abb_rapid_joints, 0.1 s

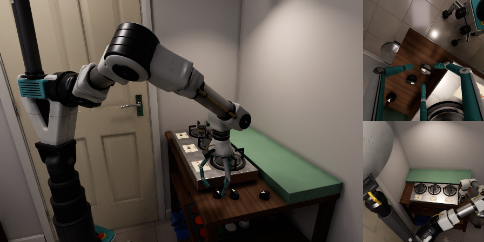R joints 57 128 -95 98 -69 55 107, 124 -678 850, 0 1 -100, 81 58 1, 68, tips 0 -38 200, 36 20 200, -36 21 199. Torso joints 330. Base. Camera -526 -797 1335, 88 36 -32, 37 -93 -3
MoveAbsJ [56.7,127.9,-94.6,98.4,-69.4,54.6,107.3], vmax, fine, tool0;
g_MoveTo 67.7;
Set_thumb [0.0,-38.3,199.6];
Set_index [35.5,20.3,199.6];
Set_middle [-36.1,20.6,199.5];
Set_torso [330.1];
Set_base [0.0,0.0,0.0];

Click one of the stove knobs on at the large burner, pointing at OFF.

MoveAbsJ [56.7,127.8,-94.6,98.4,-69.5,54.5,107.4], vmax, fine, tool0;
g_MoveTo 54.5;
Set_thumb [0.0,-34.6,199.6];
Set_index [29.0,16.8,199.6];
Set_middle [-29.3,17.0,199.5];
Set_base [0.1,0.1,0.0];
